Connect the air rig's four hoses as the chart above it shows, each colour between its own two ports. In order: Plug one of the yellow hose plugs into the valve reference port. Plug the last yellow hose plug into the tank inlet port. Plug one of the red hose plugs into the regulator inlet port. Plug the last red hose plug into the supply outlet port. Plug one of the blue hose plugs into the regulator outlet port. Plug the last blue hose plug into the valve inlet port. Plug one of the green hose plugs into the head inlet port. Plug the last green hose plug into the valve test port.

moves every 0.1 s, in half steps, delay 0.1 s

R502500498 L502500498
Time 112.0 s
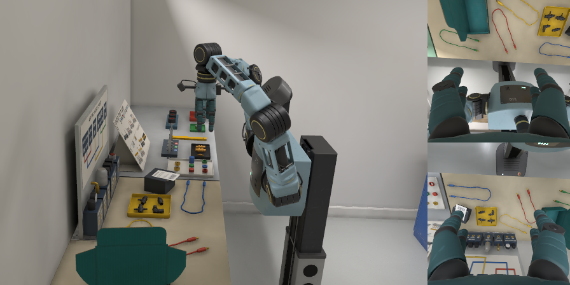C520 R501637696500600500508500400112t519434631i519566631m481566631r481434631e544609753 L498618622500600500491500600112t519566631i519434631m481434631r481566631e546601576

hold
R502500498496500499500
R502500498490498498500e508504508
R504500499480498498500
R505500497470496497500e522514523
R503498495460494497500e527518528 L504498501
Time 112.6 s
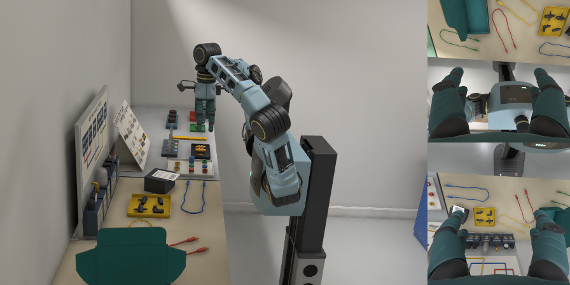C520 R501637696501600495509495401112t519434631i519566631m481566631r481434631e545609754 L498618622500600500491500600112t519566631i519434631m481434631r481566631e546601576

R502494490449494497500e532522534
R499488487439494499500e534532540
R495480487428494501500e537540547
R491468486417494504500e538550551
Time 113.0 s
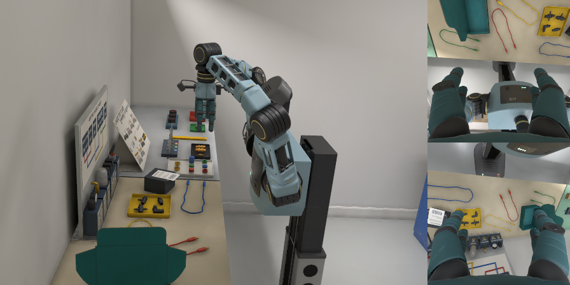C520 R501637694503596474512474404112t519434631i519566631m481566631r481434631e550613759 L498618622500600500491500600112t519566631i519434631m481434631r481566631e546601576

R485454486408496506500e537560553
R477438491399500511500e533570556
R467424501391506513500e526582557
R456412515384512513500e521592556
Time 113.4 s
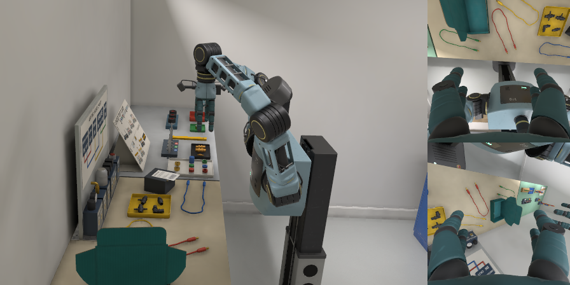C520 R498629691502569427516428432112t519434631i519566631m481566631r481434631e556622768 L498618622500600500491500600112t519566631i519434631m481434631r481566631e546601576

R442408530380518513500e509600553
R425412543380526506500e496606548
R406428553382534497500e481608541
R388456555389538482500e468610534
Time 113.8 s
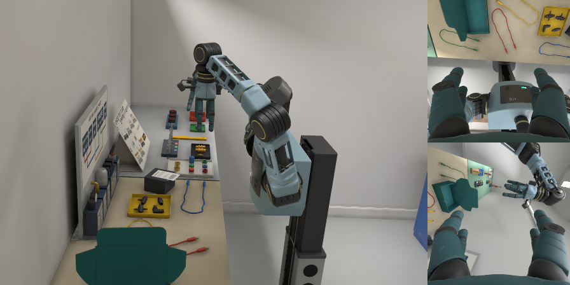C520 R489613694492508401519402490112t519434631i519566631m481566631r481434631e558638777 L498618622500600500491500600112t519566631i519434631m481434631r481566631e546601576

R372494543403540466500e450606524
R362538515421536450500e431596514
R362586468443530434500
R376634413470520422500e408568490 Le498500502
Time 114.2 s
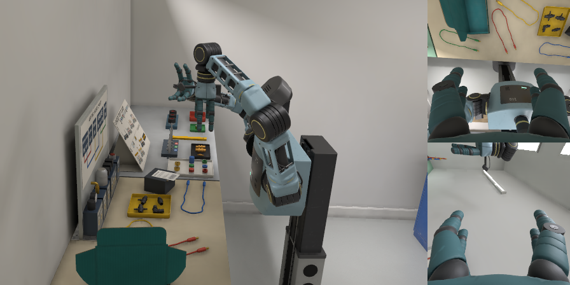C520 R468608703469456416509410544112t519434631i519566631m481566631r481434631e551655781 L498618622500600500491500600112t519566631i519434631m481434631r481566631e546601576

R404684360498506407500e402550480 Le496500501
R442732327525494389500e400528472
R473752332557494392500e403508468
R496728368594496428500e408492463
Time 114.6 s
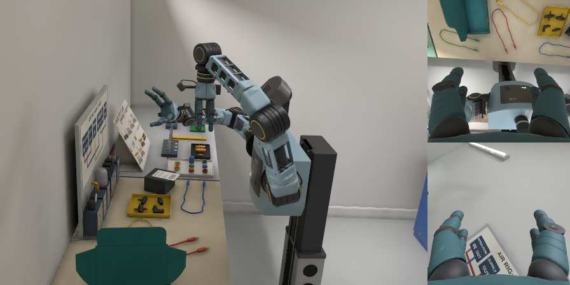C520 R449634686443469423470421554112t519434631i519566631m481566631r481434631e535665779 L498618622500600500491500600112t519566631i519434631m481434631r481566631e546601576

R510668410621488482500e415478459 Le498500500
R518608445630470523500e425470459
R524568464628452542500e430464456
R534548477622436549500e438458456
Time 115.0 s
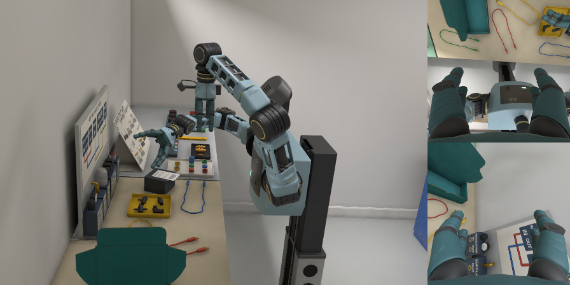C520 R448667668445529421450414504112t519434631i519566631m481566631r481434631e521663773 L498618622500600500491500600112t519566631i519434631m481434631r481566631e546601575

R542536485616424548500e442456455
R552528495609414544500e451452454
R559520503600408538500e455450451
R563512510592402530500e461450453
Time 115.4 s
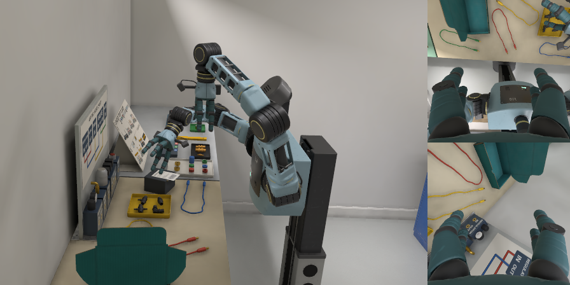C520 R454675665461565435487426434112t519434631i519566631m481566631r481434631e512656766 L498618622500600500491500600112t519566631i519434631m481434631r481566631e546601576

R564504516583400524500e467450454
R563498522576402519500e473450455
R560492525569404513500e477454456
R557486529562408507500e480458459
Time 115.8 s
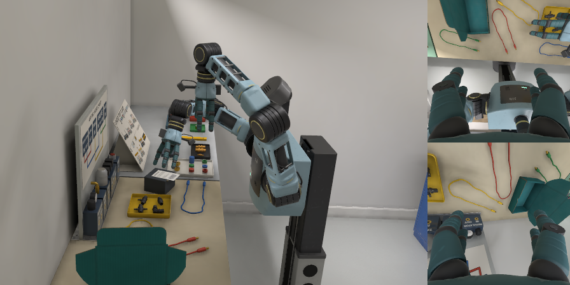C520 R465678668479588457540468414112t519434631i519566631m481566631r481434631e507648759 L498618622500600500491500600112t519566631i519434631m481434631r481566631e546601576

R553482528555414502500e484460462
R547480529548422498500e487462464
R541478526540432496500e491466467
R536478524534442495500e493472474
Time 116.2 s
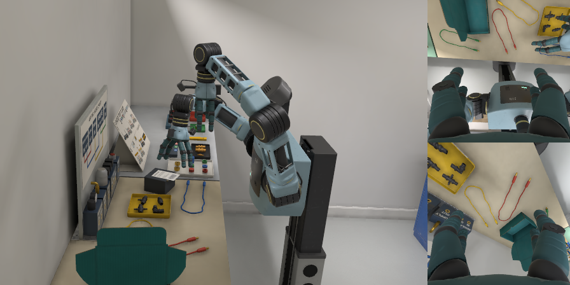C520 R474675673492598480579494439112t519434631i519566631m481566631r481434631e504641753 L498618622500600500491500600112t519566631i519434631m481434631r481566631e546601576

R530480521528450494500e495478476
R523484515522462495500e496482481
R518488512515472495500e497488485
R513492507509482496500e498492491
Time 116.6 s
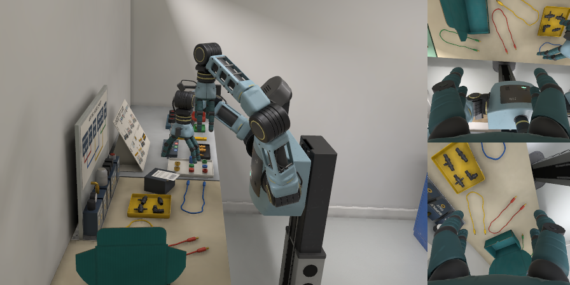C520 R479672677498600496594500465112t519434631i519566631m481566631r481434631e503637749 L498618622500600500491500600112t519566631i519434631m481434631r481566631e546601576

R507496504
hold
hold
hold
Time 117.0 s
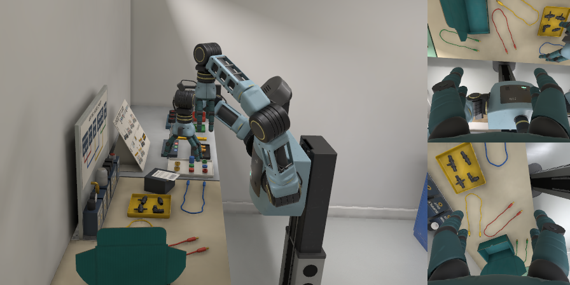C520 R480671678500600500596500473112t519434631i519566631m481566631r481434631e503636748 L498618622500600500491500600112t519566631i519434631m481434631r481566631e546601576

hold
hold
R504498499
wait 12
B501501500
B507505498
B519512496
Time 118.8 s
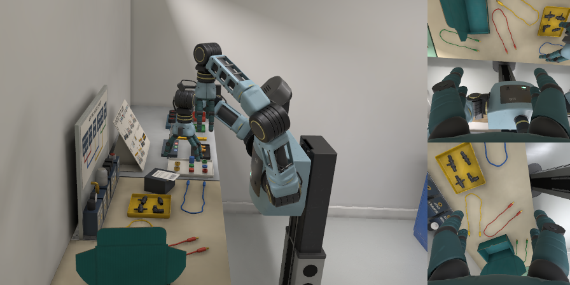C520 R480671678500600500596500473112t519434631i519566631m481566631r481434631e503636748 L498618622500600500491500600112t519566631i519434631m481434631r481566631e546601575

B531521493
B540527491
B546531490
B549532490
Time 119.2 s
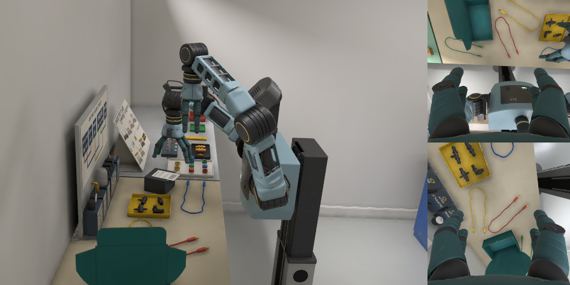C520 R471671672500600500596500471112t519434631i519566631m481566631r481434631e494636740 L487618615500600500493500600112t519566631i519434631m481434631r481566631e533602567

B547531490
B542528491
B533522493
B522515495
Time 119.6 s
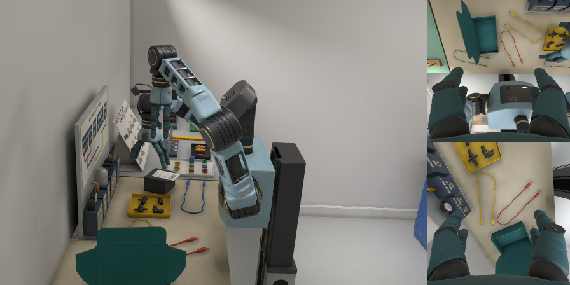C520 R449672658501600500595499468112t519434631i519566631m481566631r481434631e478636728 L463618601500600500496500600112t519566631i519434631m481434631r481566631e512601554

B509506498
hold
hold
hold
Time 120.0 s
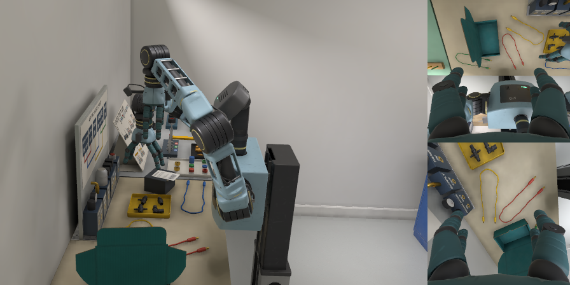C520 R446671656500600500594500467112t519434631i519566631m481566631r481434631e473636725 L461618599500600500497500600112t519566631i519434631m481434631r481566631e506601550

hold
hold
hold
hold
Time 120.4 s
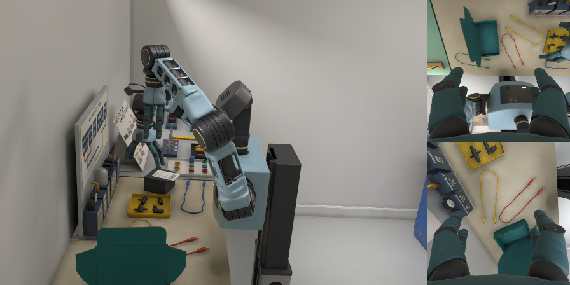C520 R445671656501600500594499467112t519434631i519566631m481566631r481434631e473636725 L460618599500600500497500600112t519566631i519434631m481434631r481566631e505601550

hold
hold
hold
hold
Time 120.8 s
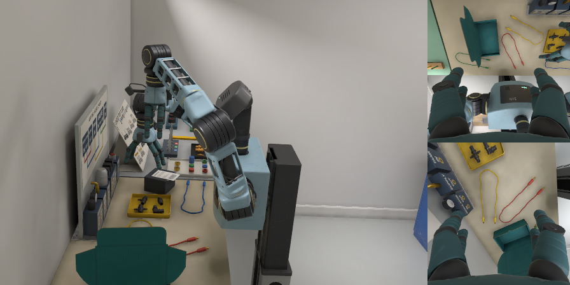C520 R446671656500600500594500467112t519434631i519566631m481566631r481434631e473636725 L461618599500600500497500600112t519566631i519434631m481434631r481566631e505601550

hold
R490512490t500504500i500495500m500495500r500505500
R478524481t500512500i500488500m500488500r500512500
R456544468t500512500i500488500m500488500r500512500
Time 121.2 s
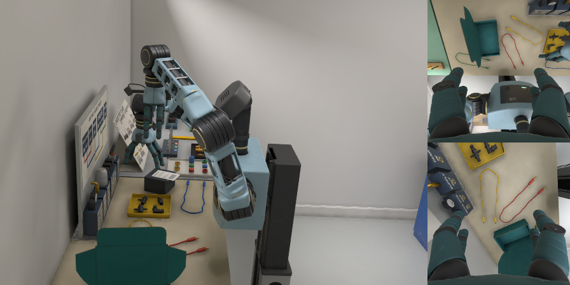C520 R445672655500600500594499467110t519437631i519563631m481563631r481437631e473636724 L460618599500600500497500600112t519566631i519434631m481434631r481566631e505601550

R438562456500502500500t500511500i500489500m500489500r500511500
R420578445t500511500i500489500m500489500r500511500
R409590437500504502500t500511495i500489497m500489497r500511497e452530430
R406598434t500511490i500489492m500489492r500511492e452534420
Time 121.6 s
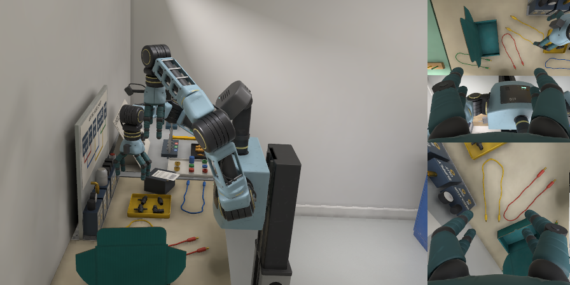C520 R434682648502600500594498466080t519452631i519549631m481549631r481451631e467639718 L460618599500600500497500600112t519566631i519434631m481434631r481566631e505601550

R406604432t500517482i500486485m500486485r500514485e457538417
R411610437499502504500t500514485i500485483m500485483r500515483
R416618443t500511488i500488486m500488486r500512486
R433630452499504504500t500508494i500491490m500491490r500509490
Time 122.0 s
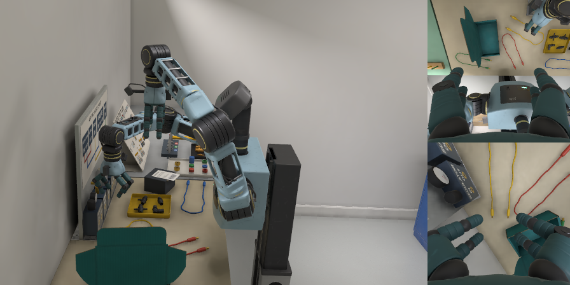C520 R420697639502600500594498465048t519470615i519534619m481534619r481466619e459645704 L460618599500600500497500600112t519566631i519434631m481434631r481566631e505601550

R449640464t500502498i500492495m500492495r500508495
R470642479t500503499i500497498m500497498r500503498e485568458
R486638491499502504500t500503500i500497499m500497499r500503499e493560476
R498624498t500500499i500498499m500498499r500502499
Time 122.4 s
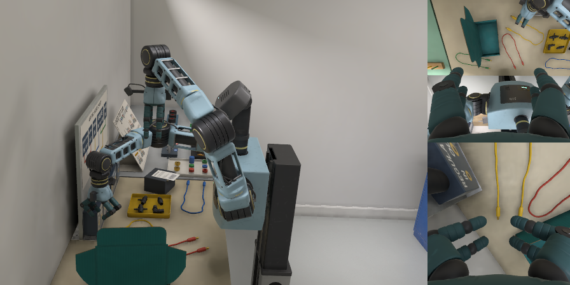C520 R410722632502600500593499464031t519476610i519524610m481524610r481476610e455657693 L460618599500600500497500600112t519566631i519434631m481434631r481566631e506601550

R502606500t500502498i500493497m500493497r500507497
R502584500t500501500i500498500m500498500r500502500
R502562502
R504538501
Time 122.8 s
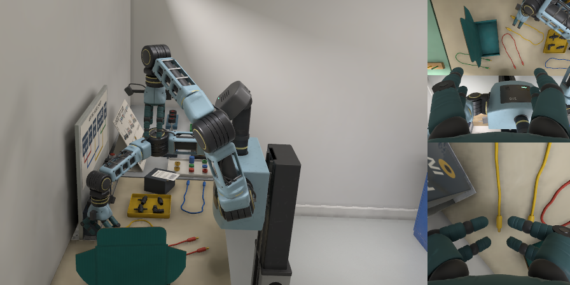C520 R410739632501600500593499463025t519478609i519520609m481520609r481480609e454665691 L460618599500600500497500600112t519566631i519434631m481434631r481566631e506602550

R504518501i500501500m500501500r500499500
hold
hold
hold
hold
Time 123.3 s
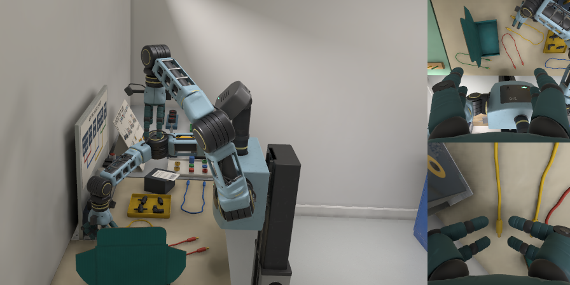C520 R410743632500600500593500463026t519479609i519521609m481521609r481479609e455668691 L460618599500600500497500600112t519566631i519434631m481434631r481566631e505602550

hold
hold
R502498502
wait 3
R502512500500502500500
R502526498
R504542499
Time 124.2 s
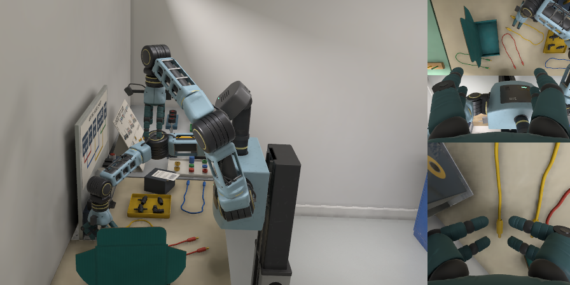C520 R410744632500600500593500463026t519479609i519521609m481521609r481479609e455668691 L460618599500600500497500600112t519566631i519434631m481434631r481566631e505602550

R504548499
R504548499
R504544499
R504536501
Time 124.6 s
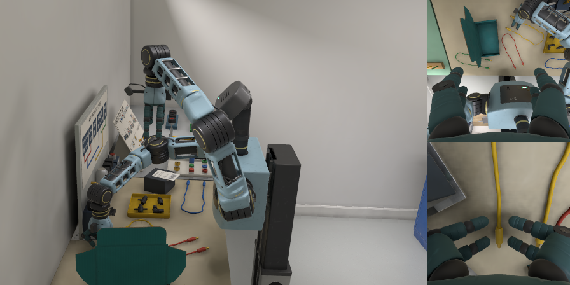C520 R410751631501600500593499462026t519479609i519521609m481521609r481479609e455672689 L460618599500600500497500600112t519566631i519434631m481434631r481566631e505602550

R502526500
R502516500
hold
hold
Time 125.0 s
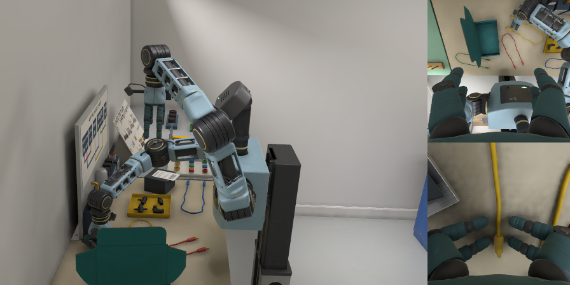C520 R410756631501600500593500462026t519479609i519521609m481521609r481479609e455675688 L460618599500600500497500600112t519566631i519434631m481434631r481566631e505602550

hold
Rt500505500i500495500m500495500r500505500
hold
Rt500505500i500495500m500495500r500505500
Rt500505500i500495500m500495500r500505500
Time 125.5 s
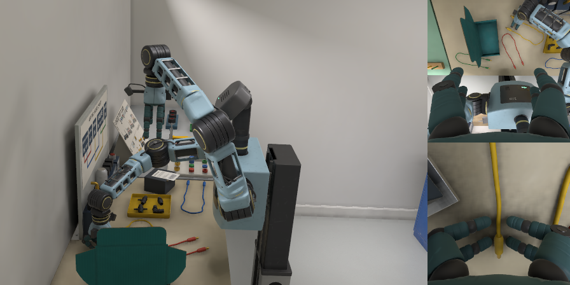C520 R410756631500600500593500462018t519483609i519517609m481517609r481483609e455675688 L460618599500600500497500600112t519566631i519434631m481434631r481566631e505602550

Rt500505500i500495500m500495500r500505500
Rt500505500i500495500m500495500r500505500
Rt500505500i500495500m500501500r500499500
Rt500505500i500495500m500501500r500499500
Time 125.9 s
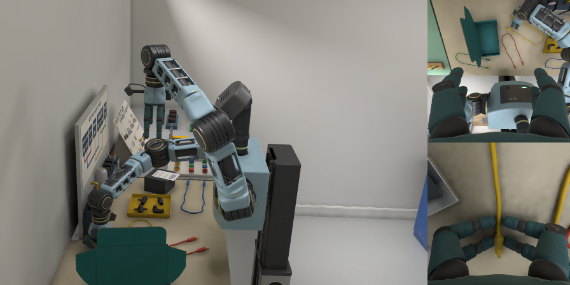C520 R410756631500600500593500462007t519489609i519512609m481514610r481486609e455675688 L460618599500600500497500600112t519566631i519434631m481434631r481566631e505602550

Rt500505500i500495500
Rt500505500i500495500
Rt500504497i500495496m500494497r500506497
Rt500511490i500484485m500483487r500517487
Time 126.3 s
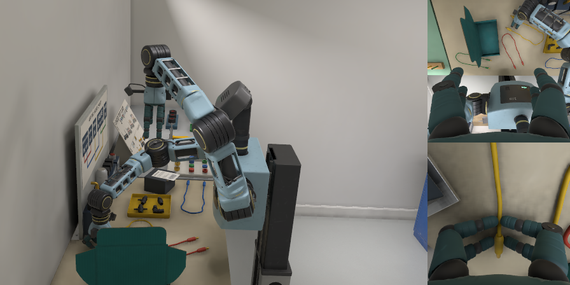C520 R410756631500600500593500462002t519492611i519510611m481515609r481485609e455675688 L460618599500600500497500600112t519566631i519434631m481434631r481566631e505602550

Rt500517482i500476473m500476476r500524476
Rt500518481i500475470m500476473r500524474
Ri500475472m500476474
Ri500476472r500522476
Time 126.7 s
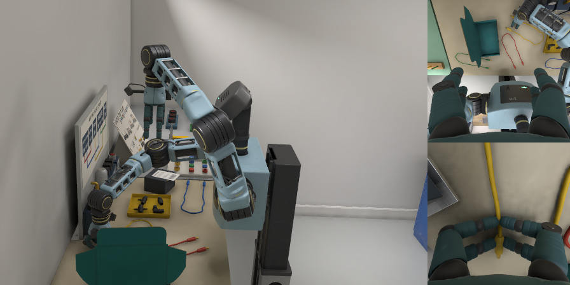C520 R410756631500600500593500462000t519493609i519509609m481512608r481489607e455675688 L460618599500600500497500600112t519566631i519434631m481434631r481566631e505602550

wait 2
R502480498e497484495
R504458493500502500500
R504424482
R506398475500504500500
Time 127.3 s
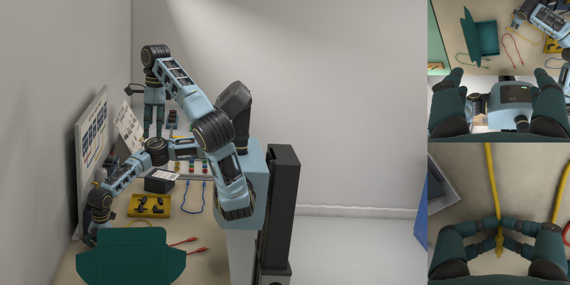C520 R410755631500600500593500462000t519493609i519509609m481512608r481489607e455673688 L460618599500600500497500600112t519566631i519434631m481434631r481566631e506601550

R513376478500508500500
R526366495500512500500e499432524
R541376536500516500500e506426565
R557392578500518500500
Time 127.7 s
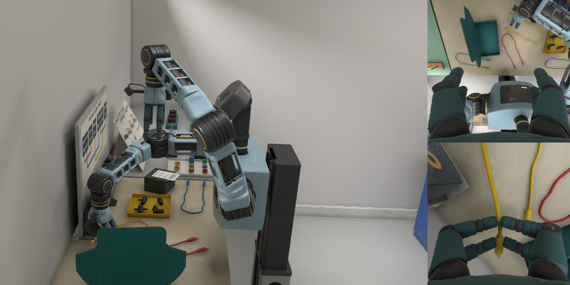C520 R412736627500600500591500458000t519493609i519509609m481512608r481489607e454664690 L460618599500600500497500600112t519566631i519434631m481434631r481566631e506601550

R566408609500520498500
R571416622500522498500
R574422627500524498500
R574426629502524498500e569464626
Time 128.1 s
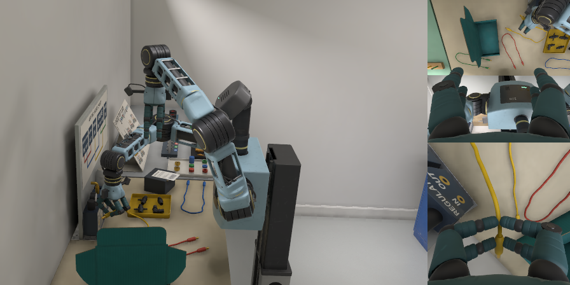C520 R419721639499600499587501450000t519493609i519509609m481512608r481489607e459654709 L460618599500600500497500600112t519566631i519434631m481434631r481566631e505601550

R576432629503524497500
R577436632503524497500
R579442634501522496500
R579446636501522496500
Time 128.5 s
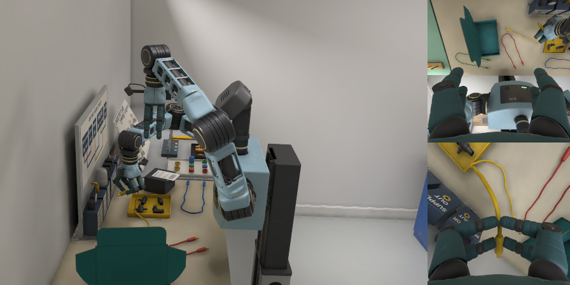C520 R431709660498600500579501439000t519493609i519509609m481512608r481489607e471649730 L460618599500600500497500600112t519566631i519434631m481434631r481566631e505601550

R579452636501522496500
R579454636503524497500
R581456637502524498500
R581456637502524498500
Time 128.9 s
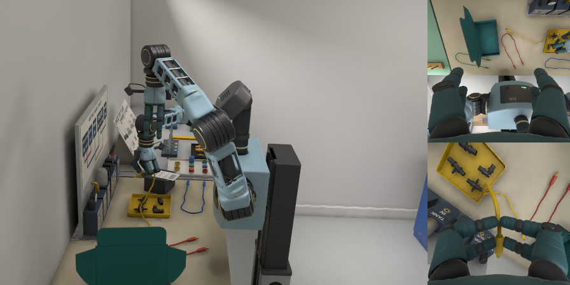C520 R445699685499600499570500428000t519493609i519509609m481512608r481489607e491652747 L460618599500600500497500600112t519566631i519434631m481434631r481566631e505601550

R581458635503522497500
R579458632503522497500
R572464620503520497500
R563468604503518497500
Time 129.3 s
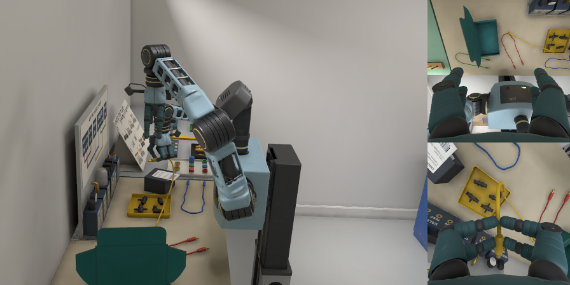C520 R457692708499600499560500420000t519493609i519509609m481512608r481489607e513661755 L461618599500600500497500600112t519566631i519434631m481434631r481566631e505601550

R556472592500516498500e580524501
R555472602502516498500e591502495 Le500500500
R558472619502518498500e603482488 Le502500500
R540486636503522497500e592464483
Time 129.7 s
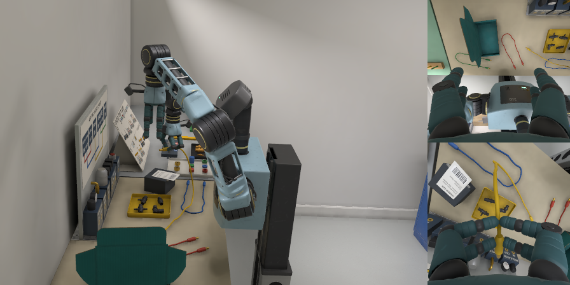C520 R467687724499600499552500414000t519493609i519509609m481512608r481489607e529666756 L460618599500600500497500600112t519566631i519434631m481434631r481566631e505601550

R512504642502524498500e565448484
R467534624504524499500e520442492
R426562594504524499500e471458504
R398584564504524499500e428486513
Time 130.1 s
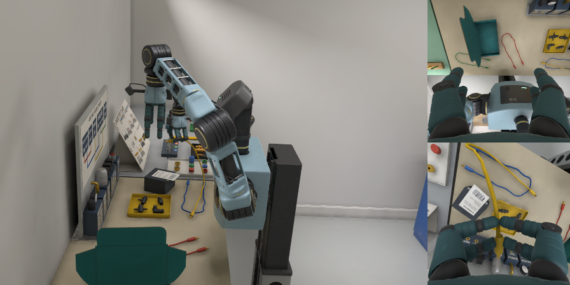C520 R470687746500600498540499409000t519493609i519509609m481512608r481489607e541659753 L461618600500600500497500600112t519566631i519434631m481434631r481566631e505601550

R384598544504522501500
R382606533504522501500
R387612528503522503500
R396620524503524503500
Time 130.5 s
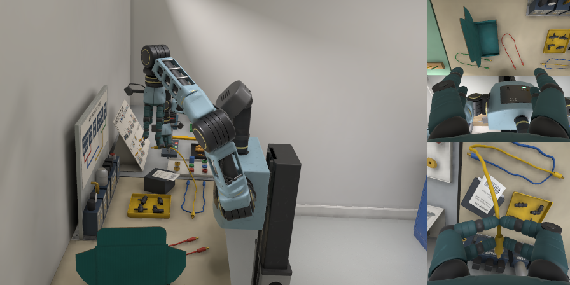C520 R452701756501600499529499404000t519493609i519508609m481512608r481489607e527659755 L460618599500600500497500600112t519566631i519434631m481434631r481566631e505601550

R405628522503524503500
R414630518503522503500
R423628514503518503500
R432616510503514503500
